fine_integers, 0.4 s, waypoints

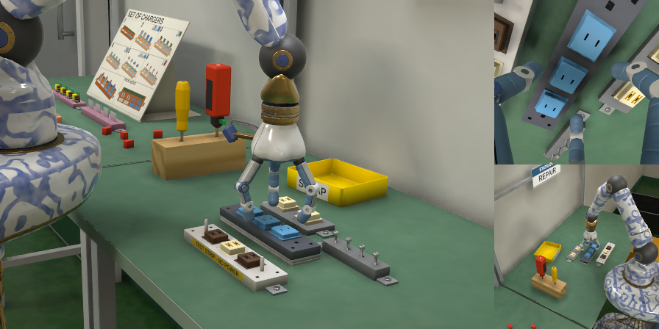R 310 -339 51, -1 1 -100, 91 -42 -1, 83, tips 0 -50 147, 43 25 146, -42 25 146. Base. Camera -674 -937 467, 80 53 -28, 56 -83 3
31010,-33920,5075,-26388,-16867,-3,8275,0,-4966,14680,4273,2495,14621,-4237,2457,14641,0,0,0

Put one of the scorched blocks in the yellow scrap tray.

26633,-31777,6470,-26381,-16869,-3,5650,0,-3450,14686,3057,1770,14627,-3022,1733,14647,4,4,0
